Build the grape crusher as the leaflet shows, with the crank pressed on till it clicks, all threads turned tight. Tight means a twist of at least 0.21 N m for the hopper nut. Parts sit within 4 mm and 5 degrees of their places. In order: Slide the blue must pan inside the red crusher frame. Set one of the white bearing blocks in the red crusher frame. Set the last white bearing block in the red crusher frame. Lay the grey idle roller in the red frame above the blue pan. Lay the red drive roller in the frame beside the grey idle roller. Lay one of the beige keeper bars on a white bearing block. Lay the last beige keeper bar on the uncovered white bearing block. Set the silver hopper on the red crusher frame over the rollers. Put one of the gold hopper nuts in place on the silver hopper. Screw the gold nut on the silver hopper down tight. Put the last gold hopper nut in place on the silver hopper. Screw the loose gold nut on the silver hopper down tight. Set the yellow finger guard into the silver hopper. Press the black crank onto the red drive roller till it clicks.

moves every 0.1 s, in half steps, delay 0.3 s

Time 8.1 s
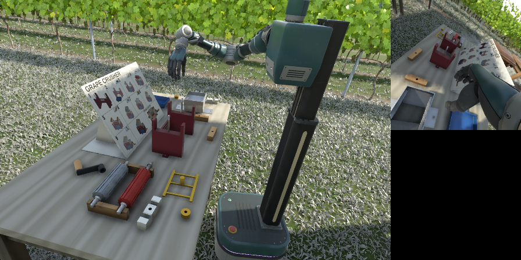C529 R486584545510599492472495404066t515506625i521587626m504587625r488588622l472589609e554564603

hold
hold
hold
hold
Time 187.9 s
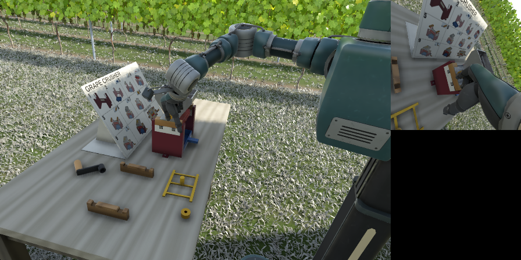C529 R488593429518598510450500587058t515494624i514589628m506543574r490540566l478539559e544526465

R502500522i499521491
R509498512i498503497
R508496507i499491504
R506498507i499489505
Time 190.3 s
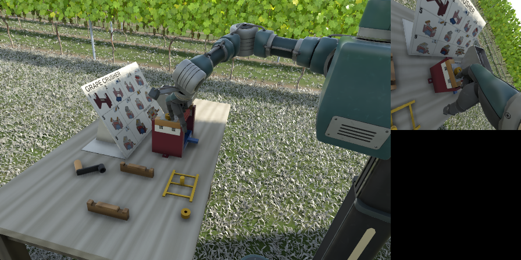C529 R493593430517598511450499587059t515494624i516591628m506543574r490540566l478539559e546526467

R488500500i500511497
R486498503i501512496
R487498505i501515495
R489498508i500517494
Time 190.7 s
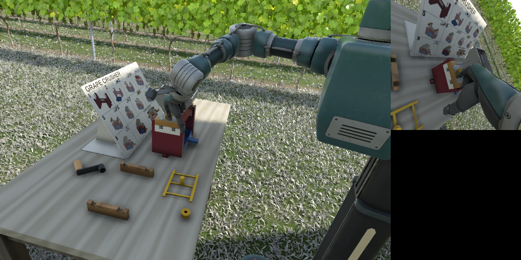C529 R491593428517598511450500587059t515494624i515593627m506543574r490540566l478539559e545526466

R492498512i500518494
R493498516i499520493
R494500520i499521492
R497500523i499524491
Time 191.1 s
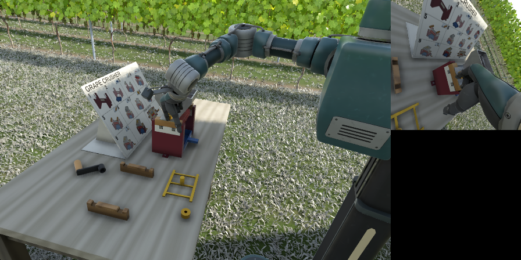C529 R488593428517598510450500586059t515494624i516591628m506543574r490540566l478539559e544526465

R499500527i499523491
R502500528i498522491
R507500523i497516492
R512498510i498497500
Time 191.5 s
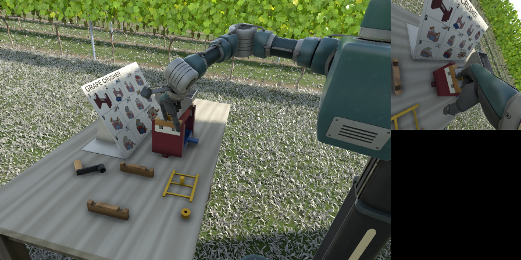C529 R487593429517598510449500586058t515494624i518591628m506543574r490540566l478539559e545526466

R511498504i500490504
Ri500488505e503496504
R502500500
Ri500495502
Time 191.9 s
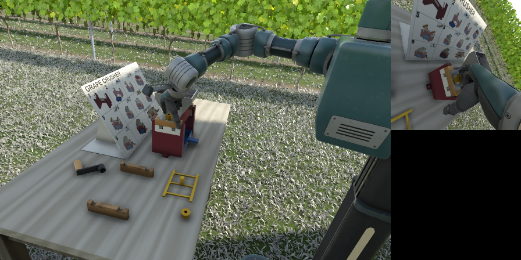C529 R488593435517598510450499587068t515494624i515610621m506543574r490540566l478539559e547526469

Ri500494502
hold
R500500500i500493502
R495500507i500492502
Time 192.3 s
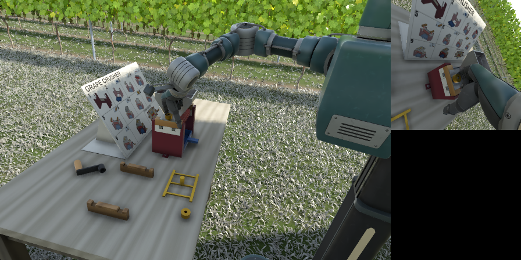C529 R488593435517598511450499587065t515494624i515603624m506543574r490540566l478539559e547525469

R494500509502492500500
R493498507505478497500i501494502
R495496505507470494500i501497501
R495496505507470494500i500502500
R497498505507470494500i500504499
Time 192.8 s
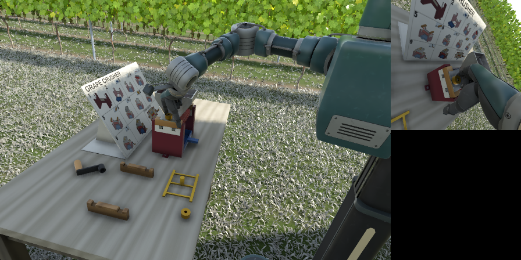C529 R487593437517598512446499584061t515494624i515596626m506543574r490540566l478539559e548524470

R497498505509468494500
R497498505509468494500e507482507
R496498503507468494500
R496498503507470494500i500503499
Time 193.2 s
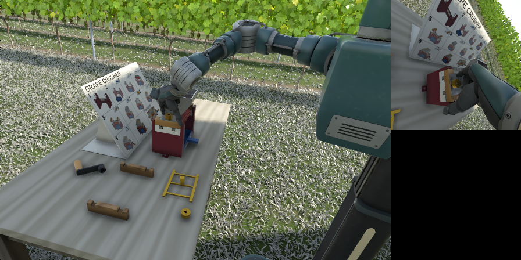C529 R486593439518596522429497570062t515494624i515597626m506543574r490540566l478539559e549522471

R496498503507470494500
R497498505509470494500
R497496505509468494500
R498498502505476495500
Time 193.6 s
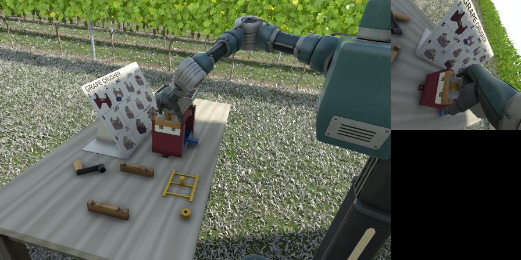C529 R485592440516594531414497551061t515494624i515596627m506543574r490540566l478539559e551519473

hold
R502500498500498500500
hold
Ri500506498
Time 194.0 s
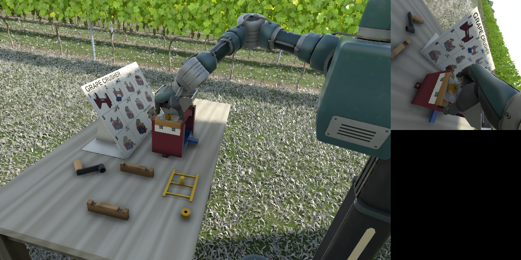C529 R485592442513591539406499534061t515494624i515595627m506543574r490540566l478539559e553518475

Rm500500501
Rt500499500i502506498m499501513
Rt500496500i505507499m498514535
Rt500495499i506509498m499545546
Rt500495499i506507498m501553534
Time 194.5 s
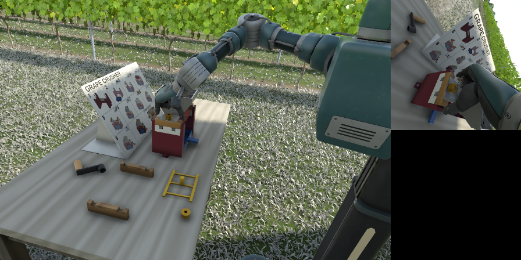C529 R485592442513591538406499534062t515494624i516597626m506543578r490540566l478539559e553518475

Rm502542513
Rt500499500m502523502
Rm500512500
Ri500498501m500501500
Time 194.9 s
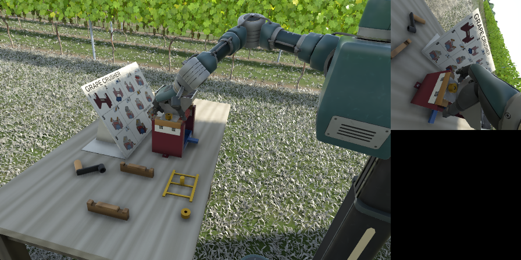C529 R485592442513591538406499534096t515488623i523605624m506595625r490540566l478539559e553518475

R500498498500498500500t500506501i500490501m500490499
R500498500500496500500t500511501i500485501m500488500
R500498500502494500500t500513501i500488500m500488500
R502500498502492500500t500513500i500490499m500488500
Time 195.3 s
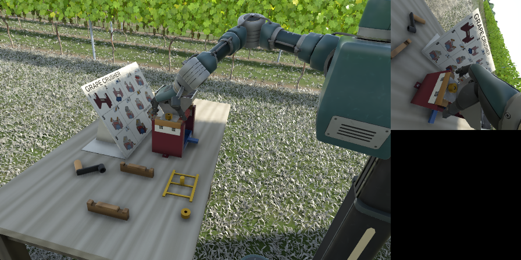C529 R484592442513591538406499533096t515490624i523602625m506600625r490540566l478539559e553518475

R501500496500490500500t500512500i500488500m500488500
R502500498500488500500t500512500i500487500m500488500
R502498498500486500500t500512500i500488500m500488500e507494507
R502500498500486502500t500511500i500495500m500495500
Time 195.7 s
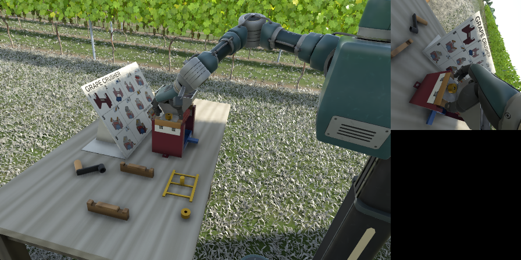C529 R484592442511591539404499528064t515506624i523585625m506584625r490540566l478539559e554518476

R502500498500484502500t500509500i500495500m500495500
R504502497500482500500t500501500i500498500m500498500
R502500498500480500500t501505499i500494499m500494499r500501498l501500499
R502500498500478500500t500500499i501500500m500499500r500501500l501500500
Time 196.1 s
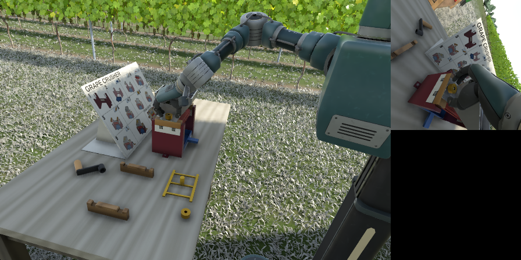C529 R484592442506591540402499518040t515520624i523574625m506574625r490540566l478539559e557517478

R504500497500476500500t500506499i500498500m500498499r500500499
R504500499500476500500t500500501i500501501m500501501r500500501
R504502499500476500500t500503500i499499500m500498500e519494514
R502502498502476500500t500498501i500501500m500501501r500500501
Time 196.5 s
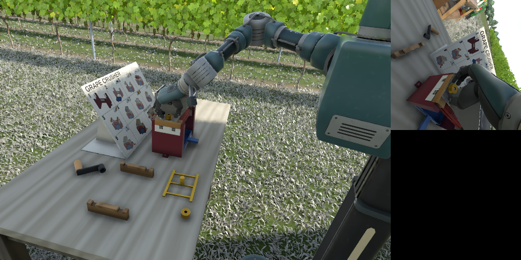C529 R484592442500591541400499501033t515523624i524571625m506571625r490541565l479539559e560517481

R501500496500476500500m500501500
R502500498500476500500
R502500500500482500500
hold
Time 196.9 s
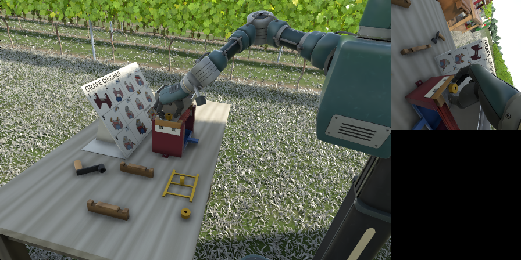C529 R485593442493591541401499484033t515523625i524571625m506571625r490540566l479539559e564516484

hold
Rt500502500
Rt500508500i500494500m500494500
Rt500513500i500489500m500488500
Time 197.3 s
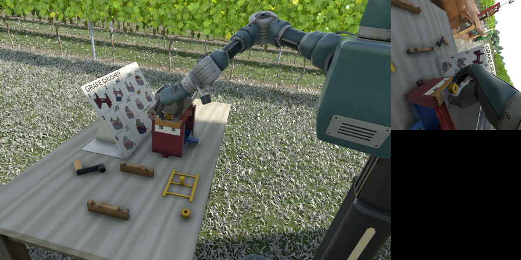C529 R485593442489591540403499476034t515522625i524571625m506571625r490540566l479539559e566516486

Rt500512500i500488500m500488500
Rt500504498i500500499m500500499
R502500498t502518493i498495497m500495496r500500498l500500498
Rt504531486i498489495m499489493r500500497
Rt504535484i498485494m499485492r500500497l500500497
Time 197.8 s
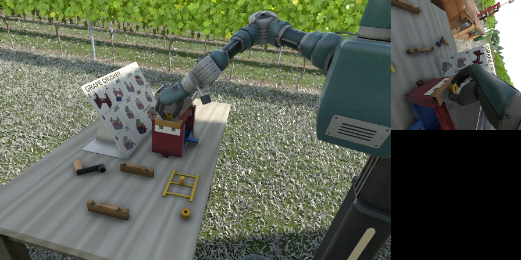C529 R484593442489591540403499476021t515528626i524564626m506564627r490540566l479539559e566516486

Rt504534485i498482494m499483493r500500497
Rr500500497l501501498
Rr500500497l501501498
Ri497484494m500485493r500500497l500501498
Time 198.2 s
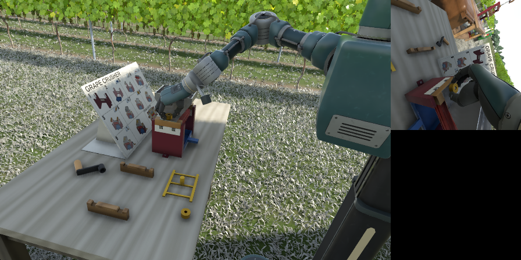C529 R485593443490591540403500476019t514531624i524565625m506564624r490540563l479539556e566516486

hold
Rt505535484r500501497l500500498
R501498496500506500500
R499498494500516500500l500501498
R499498494500524500500t506534484r499501499
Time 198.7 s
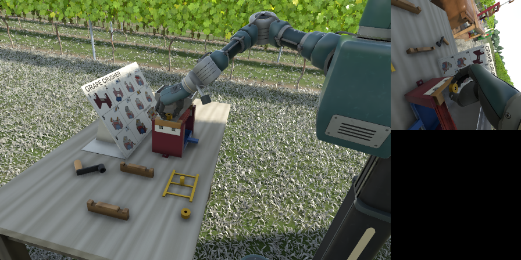C529 R485593443490591540403499476019t514531624i524564625m507564625r490541559l479541553e566516486

R499498494500528500500
R499498496500528500500e476500481
R499498496502528500500t508535484i497485495m499484493r500501499l500500499
R498498498502528500500
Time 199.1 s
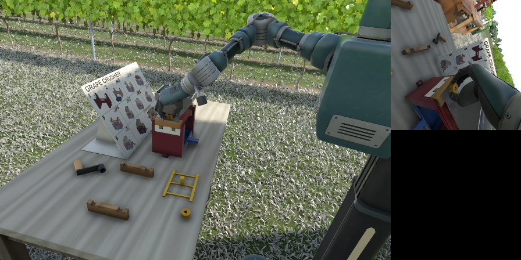C529 R485593442495591540400499490019t513530624i525563624m507565625r490542557l478542552e563517484

R498498498500528500500t505533485m498482492r500501499
R500498500500528500500
R500498500500526500500
R500498500500528500500
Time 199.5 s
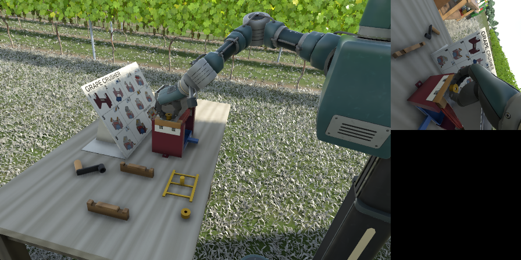C529 R484593442503591541401499510017t515532624i524562624m507565625r490543556l478542551e558517480

R500498500502528500500
R500498502502528500500e477502476
R500498502502528500500
R503498504500524500500
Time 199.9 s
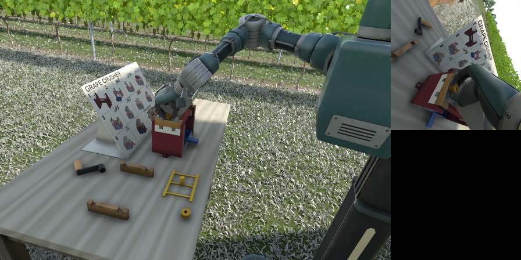C529 R484593442511591539404499529017t514532624i524561624m506566625r490543556l478542551e554519476

R502498502500518500500
R503498504502512500500t509533485i497488496m500480491
R505498503502510500500
R505498503500512500500
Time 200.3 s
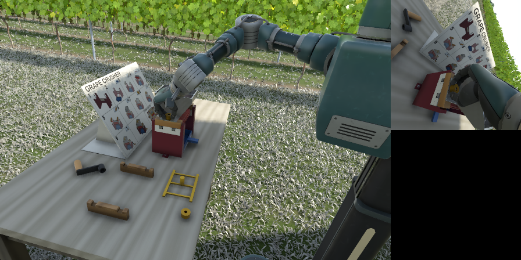C529 R484593441517592537410499543017t513532624i524561624m506566625r490543556l478542551e551519473

R502500502500512500500
R502500502500516500500
R503498504500522500500
R503500504502522498500
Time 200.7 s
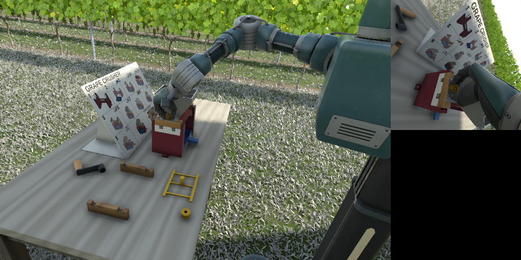C529 R484593442519592536413499549017t514532624i524561624m508566625r490543556l478542551e549520471

R505500503502516498500
R505500503502512500500
R507500503500512500500
R507498503500512500500
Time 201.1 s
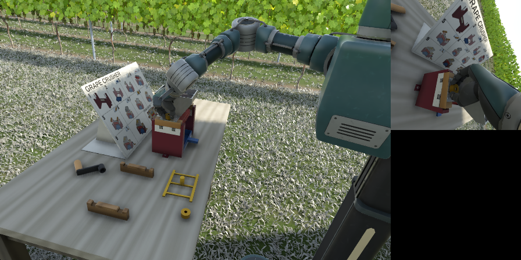C529 R483593442523592533420499560017t514532624i524561624m508566625r490543556l478542551e547521469

R502498500500498500500
Rt510533484m497479490
hold
hold
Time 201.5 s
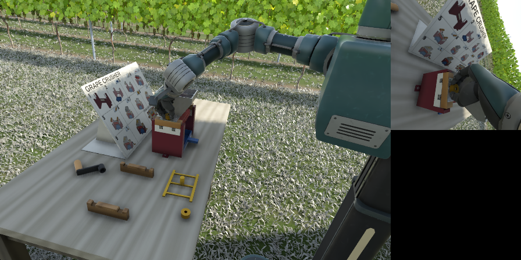C529 R483593442524592532422499562017t514532624i524561624m508566625r490543556l478542551e547522468

hold
R504500501t506522492i499492497m501486494
Rt501505499i500498500m501497499
Rt500499500i500501500m500501500
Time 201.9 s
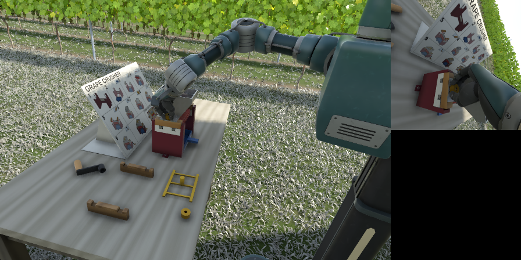C529 R483593441523592532421499561017t515532624i523561624m504566625r490543556l478542551e547522469

Rt500499500i500501500m499501500
R502498500t500498500i499502500m499501500
R502492498t500498500i499502500m500502500
R498470492t500492500i500507500m500506500r500499502l500499501
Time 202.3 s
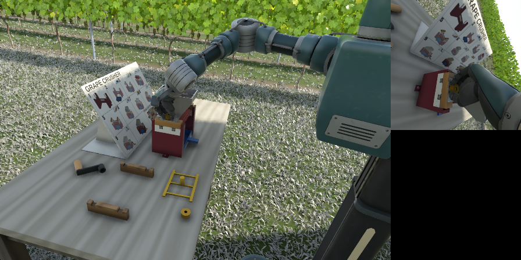C529 R483593442523592532421498562021t515530624i524563625m505568625r490543556l478542551e547522469

R495444485t500488500i500513500m501510500r500497503l501498505
R491418477500498500500m501507500r500498506l501499504e495458487
R491414465498496502500t500495500i500505500m501502500r500499504l501498504e497454486
R504454442493490506500m501499500l500499504e496478489
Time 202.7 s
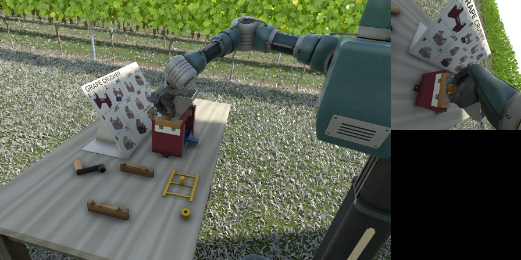C529 R483587441524592532421498562036t515522624i524571625m505575626r490541558l478540552e547519468

R520508418487482507500r500500502l500500504e495508495
R530544408484478510500r500500502e494530499
R532554410482478510500r500500502l501500502e491538496
R532560410482478510500r500500502e491538494
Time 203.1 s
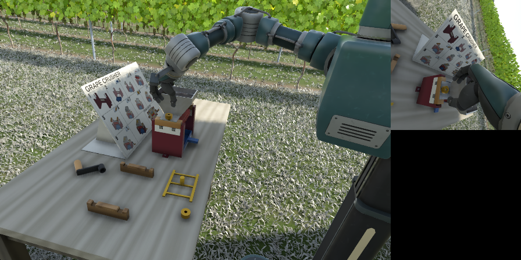C529 R483578429518594529417499556045t515517624i524577625m506577626r490540562l478539558e546514466

R531560412481478508500r500500502
R531560412481478508500r500500502
R531560412481478508500
R531560412481478506500
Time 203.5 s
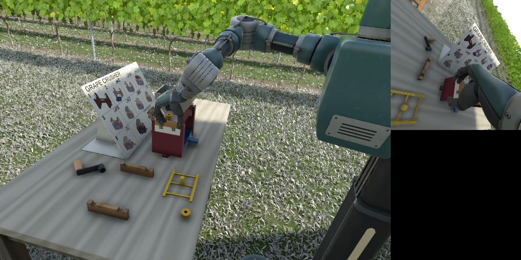C529 R490590410508598519409499541045t515517624i524577625m506577626r490540565l479539560e544522464

R531560412480478504500
R531560412480478504500e491552477
R529558414480478504500e490546473
R527554421482480504500
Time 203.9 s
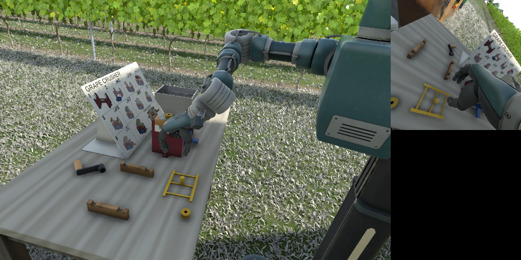C529 R496603391501600505403500526045t515517624i524577625m506577626r490540566l479539560e542534461

R524550430484482503500
R520540441486484503500
R517534452488488500500
R513524465490492500500
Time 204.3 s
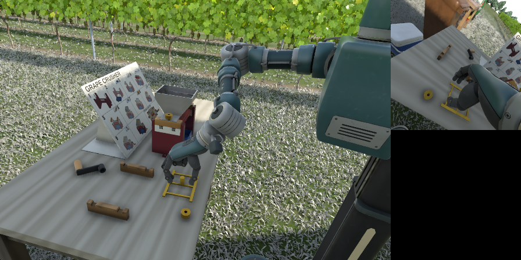C529 R501615374499600492401500511045t515517624i524577625m506577626r490540566l479539560e540544455

R509516474494494501500
R505508487
hold
hold
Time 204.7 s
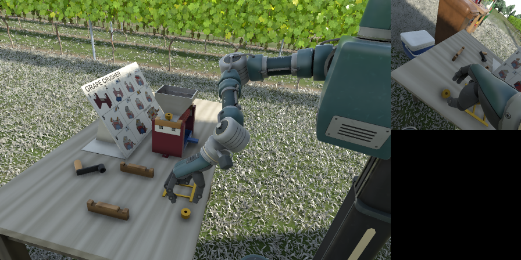C529 R504620366500599485400500504045t515517624i524577625m506577626r490540566l479539560e540550452

R502500500
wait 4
R500500500
hold
R502500500
hold
hold
R504518499498498500500
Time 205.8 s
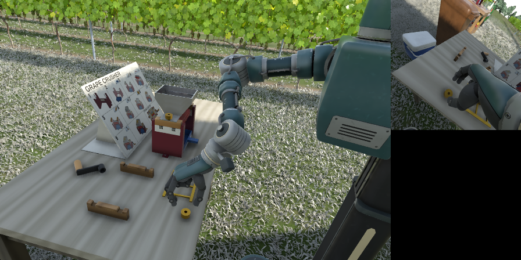C529 R504621365499599485400500504045t515517624i524577625m506577626r490540566l479539560e540551452

R506536499e506516499
R506542499
R505538497
R504532497
R502522498
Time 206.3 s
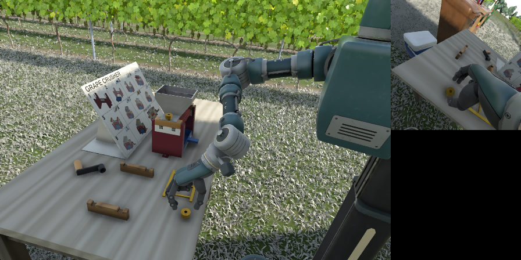C529 R505626366500599484400500503045t515517624i524577625m506577626r490540566l479539560e541553452

R502512498
hold
hold
hold
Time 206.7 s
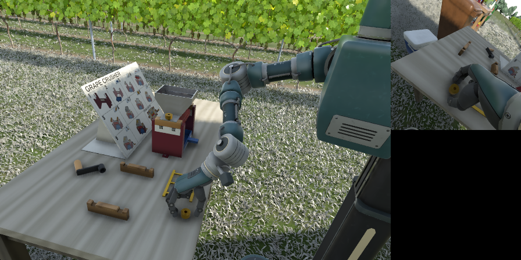C529 R506632365500599484400500503045t515517624i524577625m506577626r490540566l479539560e542557451

Rt500505500i500495500m500494500
Rt500511500i500489500m500488500
Rt500511500i500489500m500487500
Rt500510500i500489500m500494499
Rt500503500i500495500m500494499
Rt500499500i500500499m500498499
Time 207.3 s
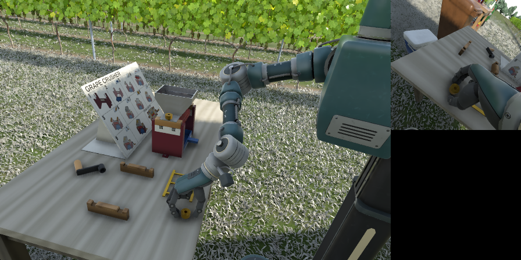C529 R506632365500599484400500503029t515524624i524569625m506568626r490540566l479539560e542557451

Rt501505498i499499499m500496499r500500499l500500499
Rt501512497i499496499m500495498r500500497l500500497
Rt501513497i499495499l501500497
Rt501509498r500500497
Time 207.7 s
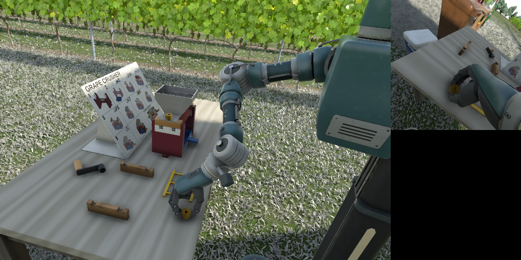C529 R505632365499599484400500503023t515526625i524564625m506564625r490540566l479539560e542557451

Rr500500497l501501497
hold
Rt500509498r500500497l500500498
Rt500510498r500501497l500500498
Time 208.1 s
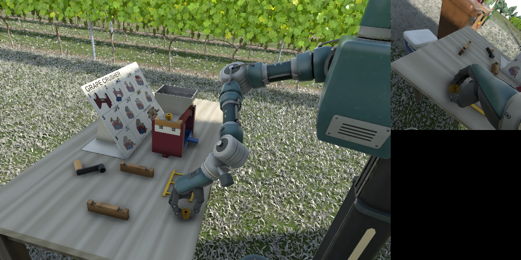C529 R506632365499599484400500503021t515528624i523564625m506564625r490540562l479539557e542557451

Rl500500498
R503486505r500501498l500501498
R505462513500498500500t501511497m500494498e498470521
R512448538i500495499r499501498l500501499e507456543
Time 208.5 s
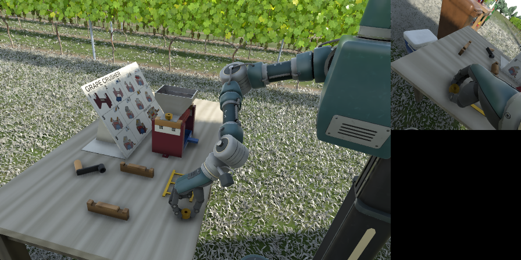C529 R506632365499599484400500503021t515528624i523564625m506564625r490540559l479540554e542557451

R522454569500498500500l500501499e525454570
R531464592500498500500t501512496i499493498m500493497r500501499e543454589
R533468599t501513496r500502499l500501499e556454595
R533470599500498500500e566454591
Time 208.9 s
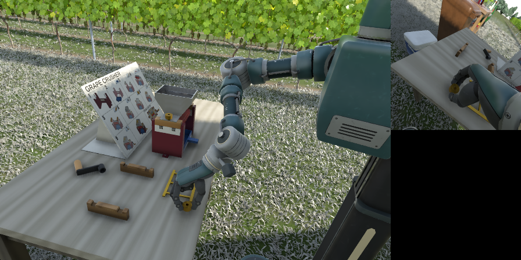C529 R507624371500599484400500502021t515528624i524564625m506564626r490541557l478541552e544550460

R533472599500496500500e578454590
R533470599e587452584
R535470599e594448577
R535470599500498500500e602448567
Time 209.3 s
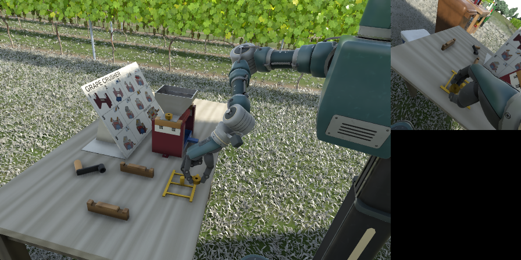C529 R514618393500599484400500500021t515528624i524563625m507564625r490543556l478542551e558540479

R535472599502496500500e609444561
R537472599
R536470597500498500500
R538472596500498500500e639480532
